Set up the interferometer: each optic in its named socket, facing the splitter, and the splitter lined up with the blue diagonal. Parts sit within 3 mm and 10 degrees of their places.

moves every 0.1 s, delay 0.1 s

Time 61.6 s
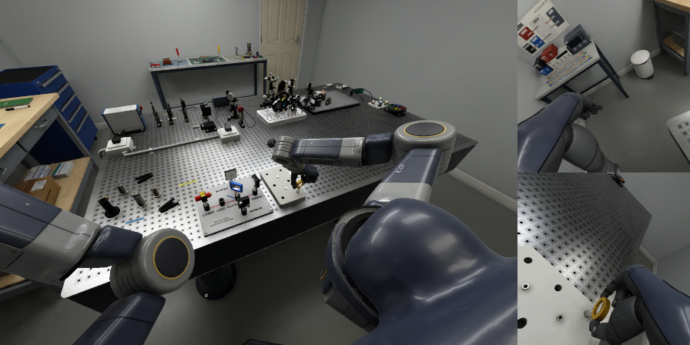C542 R541631381500600500584500554021t515520624i515569625m506543574r490540566l478539559e582554328 L390567270502600507587495550096t515512623i521394624m504394625r487393622l472396602e459576281 E464542

Ri502485496m500500497r500500497l501501497
Rt501518496i502483496m500500497r500500497
Rm500500497l501500498
R499497499m500500497r500500497l500500498
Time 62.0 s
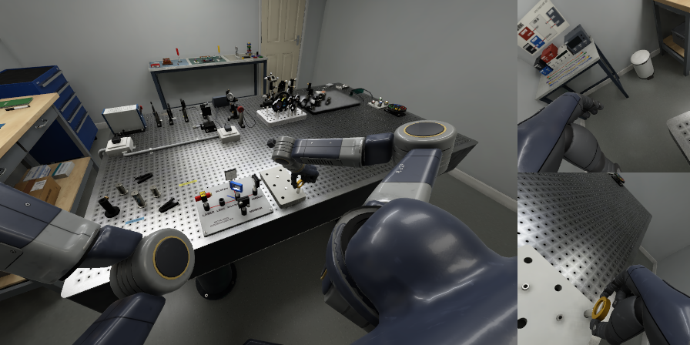C542 R541631381500600500584500554019t515522624i516568625m506543570r490541562l479540556e582554328 L390567270502600507587495550096t515512623i521394624m504394625r487393622l472396602e459576281 E464542

R499490499i502483495m500500497l500500498
R499480499
R498469498500499500500m500500497r500501497l500501498
R494461497500497500500e499477496
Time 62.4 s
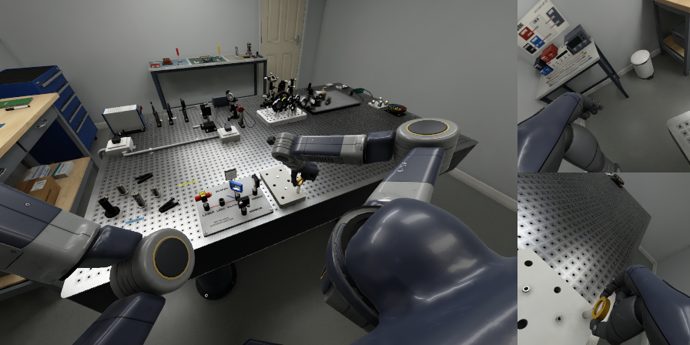C542 R541627381500600500584500555019t515522624i516568625m506544566r490540560l479540554e582552327 L390567270502600507587495550096t515512623i521394624m504394625r487393622l472396602e459576281 E464542

R486460495500494500500e497481498
R477464494500490500500t502518496m500501498r499501498l500501498e497493501
R468471494500484500500e494501505
R462477493500480500500e491503508
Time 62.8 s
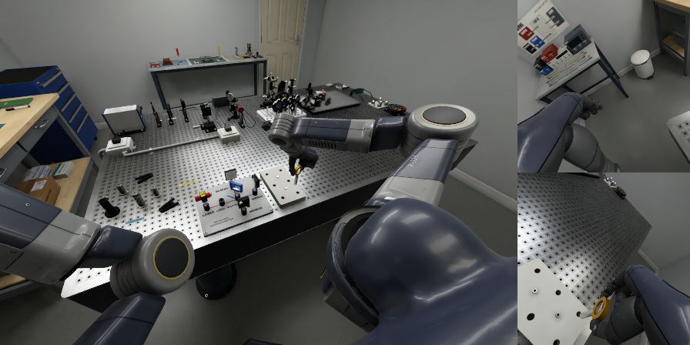C542 R535611380500600500579500562019t515522624i515568625m507544564r490541557l479541552e581545326 L390567270502600507587495550096t515512623i521394624m504394625r487393622l472396602e459576281 E464542

R458484492501477500500e490504509
R455490492501475500500e487506511
R454494491500474500500
R454495491500474500500
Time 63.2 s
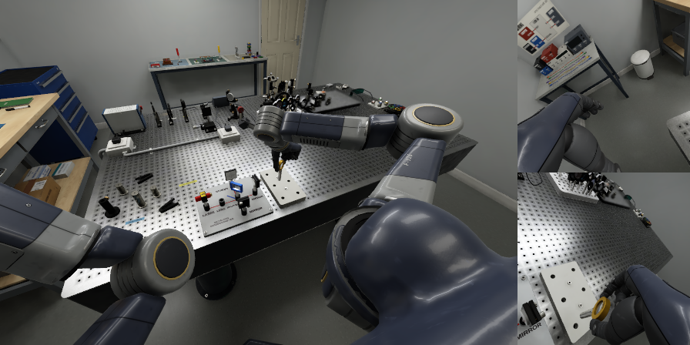C542 R517604377500600500554500584019t515522624i515568625m506545563r490542556l478541551e577547330 L390568270502600507587495550096t515512623i521394624m504394625r487393622l472396602e459576281 E464542

R454496491501474500500
R454497491501474500500e483500510
R454498490500474500500e484499509
R454498490500474501500e482502509
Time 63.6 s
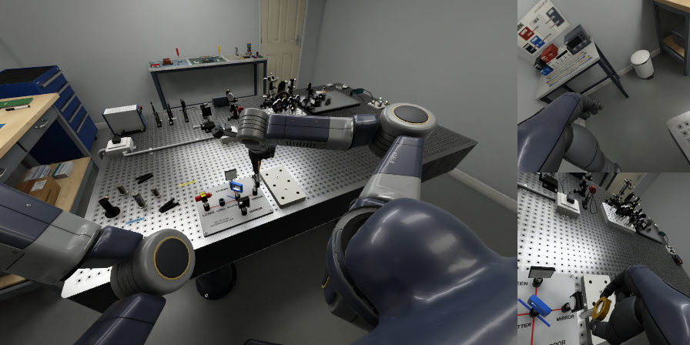C542 R497603374501600501517499599019t515522624i515568625m506545563r490542556l478541551e570548334 L390568270502600507587495550096t515512623i521394624m504394625r487393622l472396602e459576281 E464542

R454501491500474501500
R454505491501475501500
R458512492501480500500
R463519492500485500500e476512510
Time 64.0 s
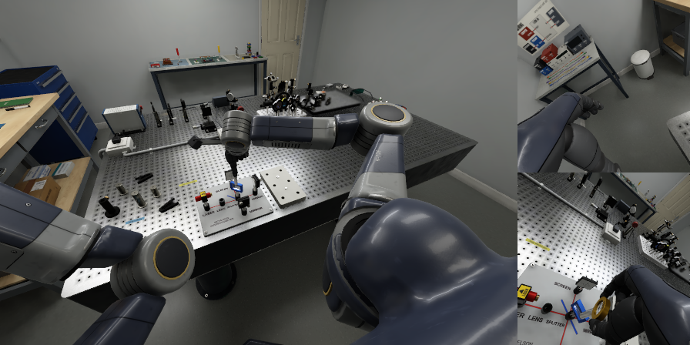C542 R477604371500600501478499598019t515522624i515568625m506545563r490542556l478541551e562550339 L390567270502600507587495550096t515512623i521394624m504394625r487393622l472396602e459576281 E464542

R473527494500490501500e483513507
R483531495501494501500
R492528497
R498521498500499500500
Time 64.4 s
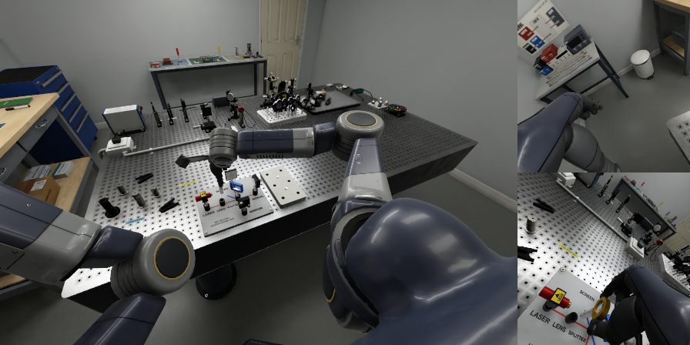C542 R465615369500600501462499592019t515522624i515568625m506545563r490542556l478541551e554556342 L390568270502600507587495550096t515512623i521394624m504394625r487393622l472396602e460576281 E464542

R500511498
R500503498
hold
hold
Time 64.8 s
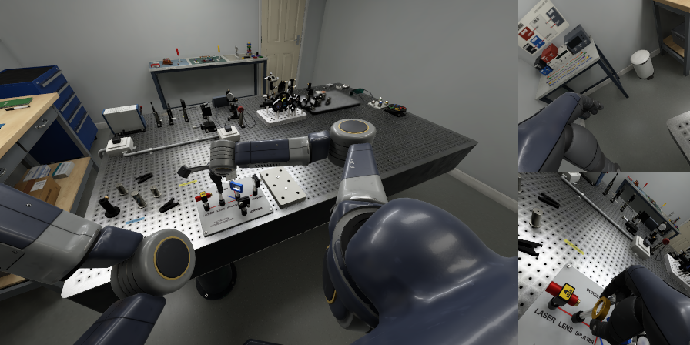C542 R464621368500600501461499592019t515522624i515568625m506545563r490542556l478541551e553560342 L390568270502600507587495550096t515512623i521394624m504394625r487393622l472396602e459576281 E464542

R500499499
R500501499
R500503499
R500504499
R500505499
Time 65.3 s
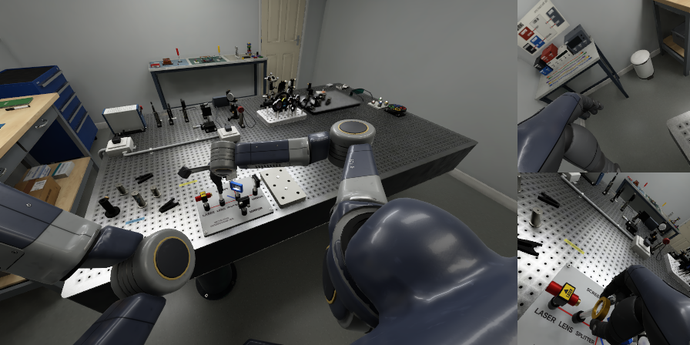C542 R464622369500600501461499592019t515522624i515568625m506545563r490542556l478541551e553561342 L390568270502600507587495550096t515512623i521394624m504394625r487393622l472396602e459576281 E464542

R500505498
R500505498
R500504498
R500504499
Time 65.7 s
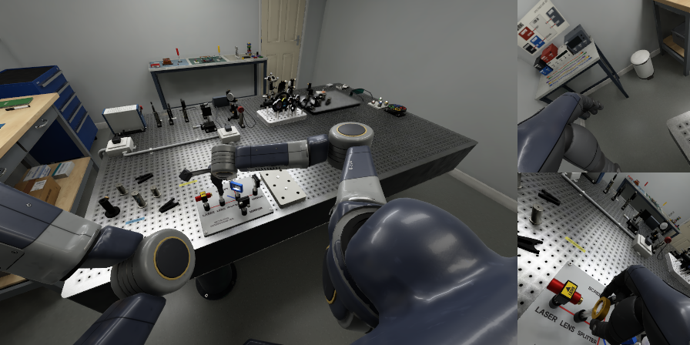C542 R464625369500600501461499592019t515522624i515568625m506545563r490542556l478541551e553562342 L390568270502600507587495550096t515512623i521394624m504394625r487393622l472396602e459576281 E464542

R500505499e499500501
R500505498
R500504498
R500504499
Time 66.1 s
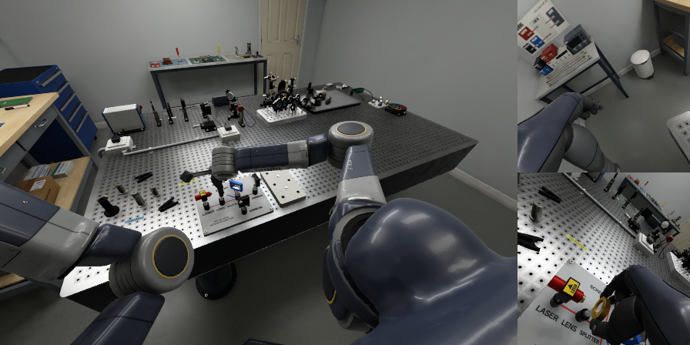C542 R464626369500600501461499592019t515522624i515568625m506545563r490542556l478541551e553561342 L390566270502600507587495550096t515512623i521394624m504394625r487393622l472396602e459575281 E464542

R500505499
hold
hold
hold
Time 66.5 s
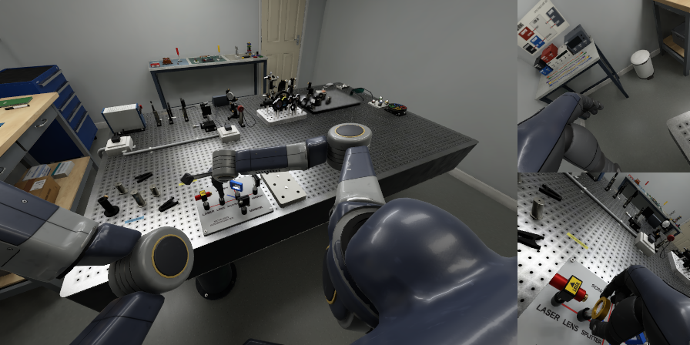C542 R464628369500600501461499592019t515522624i515568625m506545563r490542556l478541551e553563342 L390566270502600507587495550096t515512623i521394624m504394625r487393622l472396602e459575281 E464542

R500500498t502511498i501490498r500501500
Rt500502500i500498500r500501500
R500500499t500499500i500501500r500499500
R500500499t499497500i500502500r500499500
Rt500496500i501503500
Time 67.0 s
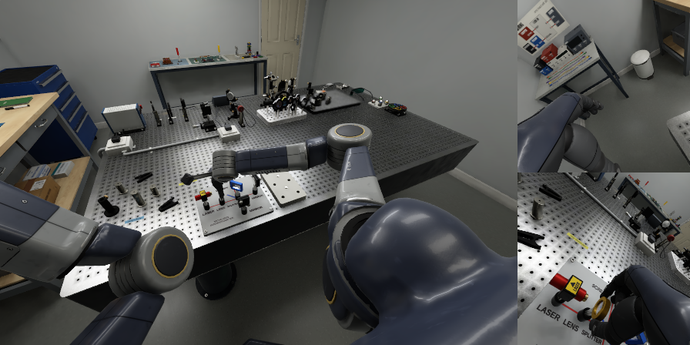C542 R464628369500600501461499592021t515521625i515569626m506545563r490542556l478541551e553563343 L390566270502600507587495550096t515512623i521394624m504394625r487393622l472396602e459575281 E464542

Rt500494500i500508500m500500502r500500501l500499501
Rt500492500i500511500m500499506r500499504l501497503
R500497498t500498500i499505500m500498507l501498505
R500489498t500493500i500509500m500499507r500499507
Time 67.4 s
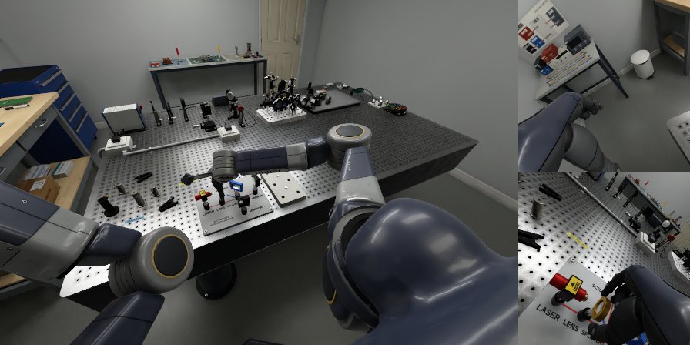C542 R464628369500600501461499592031t515515625i515577626m506544565r490541557l478540552e553563342 L390566270502600507587495550096t515512623i521394624m504394625r487393622l472396602e459575281 E464542

R500478498t500486500i500515500m500500506
R501465499501497498500t500481500i500519500r500500504l500500502e501478499
R503458500503492495500r500500502l500500502
R506460500506484489500i500506499r500500502
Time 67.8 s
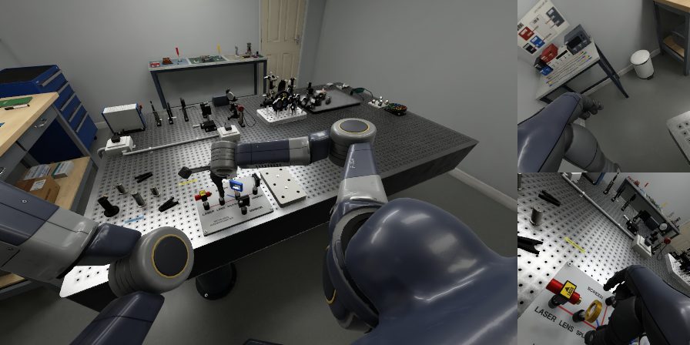C542 R465617369502600503458498591057t515498625i515597626m506543574r490540564l479539557e554554342 L390566270502600507587495550096t515512623i521394624m504394625r487393622l472396602e459574281 E464542

R509467501509478484500l500500502
R514473504512475483500e510489496
R519478506514474484500e520504495
R523483507515474486500l501500501e526505492
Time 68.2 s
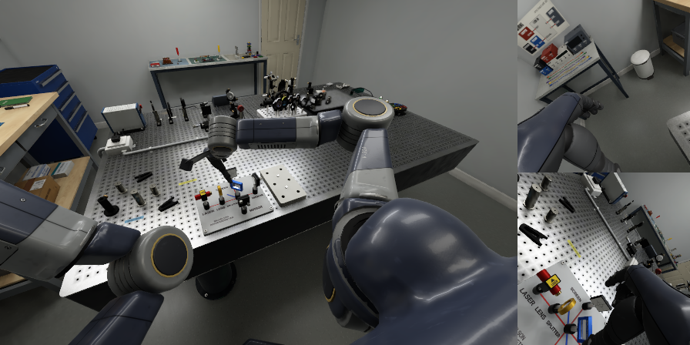C542 R469604371518597517434499575062t515494624i515599625m506543574r490540566l478539559e557548340 L390566270502600507587495550096t515512623i521394624m504394625r487393622l472396602e459574281 E464542

R525485507516475488500
R527484508517476490500
R526485508515480492500
R522487507510487495500
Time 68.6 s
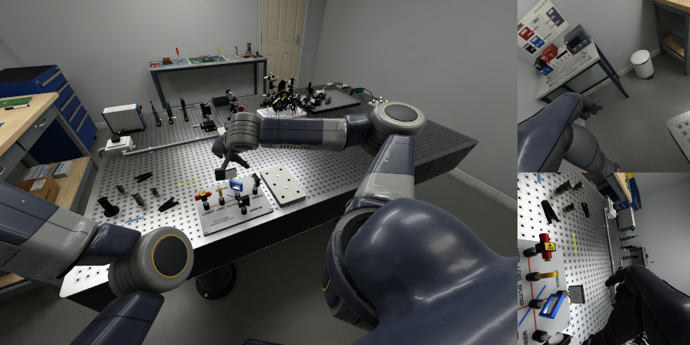C542 R481596376523583551409499542062t515494624i515599625m506543574r490540566l479539559e574547332 L390566270502600507587495550096t515512623i521394624m504394625r487393622l472396602e459575281 E464542

R516491505505494498500
R508495502501498499500
hold
R499499499
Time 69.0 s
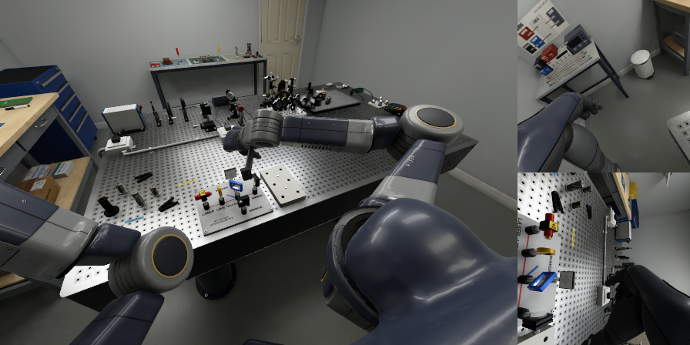C542 R487593379520579558406500534062t515494624i515599625m506543574r490540566l479539559e578547329 L390566270502600507587495550096t515512623i521394624m504394625r487393622l472396602e459575281 E464542

hold
hold
hold
hold
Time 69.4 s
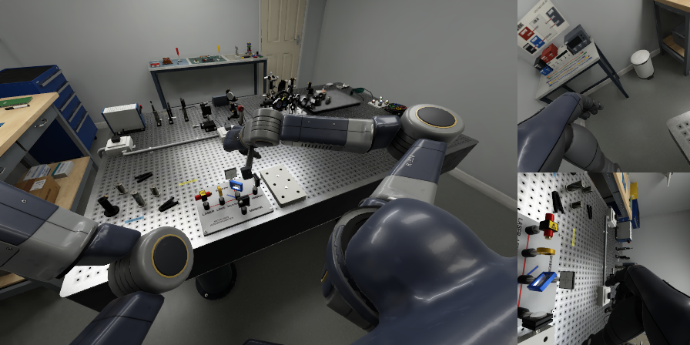C542 R487593379521579558406500534062t515494624i515599625m506543574r490540566l479539559e578547329 L390566270502600507587495550096t515512623i521394624m504394625r487393622l472396602e459575281 E464542

hold
hold
hold
hold
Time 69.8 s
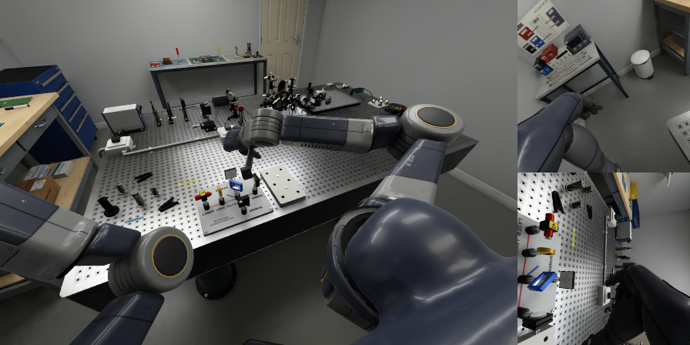C542 R487593379521579558406500534062t515494624i515599625m506543574r490540566l479539559e578547329 L390566270502600507587495550096t515512623i521394624m504394625r487393622l472396602e459575281 E464542

hold
hold
hold
hold
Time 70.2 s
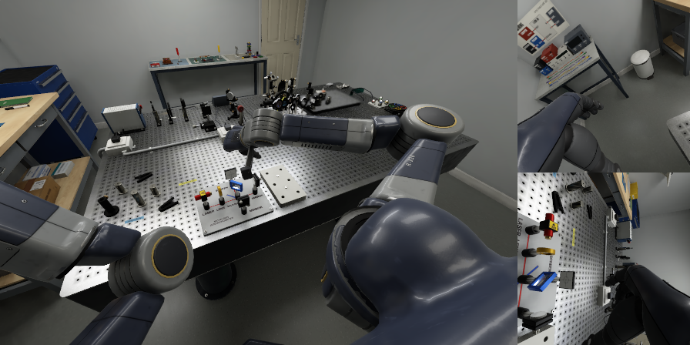C542 R487593379521579558406500534062t515494624i515599625m506543574r490540566l479539559e578547329 L390566270502600507587495550096t515512623i521394624m504394625r487393622l472396602e459575281 E464542

done
